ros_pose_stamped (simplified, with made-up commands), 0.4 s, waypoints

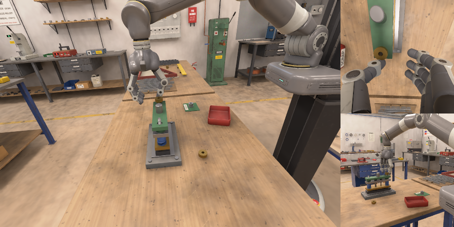R 739 221 1026, 0 0 -100, 99 15 0, 51, tips 0 -41 177, 30 32 178, 0 33 178, -30 32 178. Camera 590 804 1261, 10 -87 -48, -99 -8 -7
pose: {position: {x: 0.7393, y: 0.2214, z: 1.0256}, orientation: {x: -0.654, y: -0.757, z: 0.000, w: 0.002}}
gripper: {position: 0.0509}
thumb: {thumb_x: 0.0000, thumb_y: -0.0409, thumb_z: 0.1767}
index: {index_x: 0.0303, index_y: 0.0324, index_z: 0.1782}
middle: {middle_x: 0.0000, middle_y: 0.0332, middle_z: 0.1778}
ring: {ring_x: -0.0303, ring_y: 0.0324, ring_z: 0.1782}

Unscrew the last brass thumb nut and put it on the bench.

pose: {position: {x: 0.7481, y: 0.2635, z: 1.0254}, orientation: {x: -0.653, y: -0.757, z: -0.001, w: 0.001}}
gripper: {position: 0.0435}
thumb: {thumb_x: 0.0000, thumb_y: -0.0334, thumb_z: 0.1751}
index: {index_x: 0.0303, index_y: 0.0327, index_z: 0.1783}
middle: {middle_x: 0.0000, middle_y: 0.0333, middle_z: 0.1777}
ring: {ring_x: -0.0303, ring_y: 0.0327, ring_z: 0.1783}
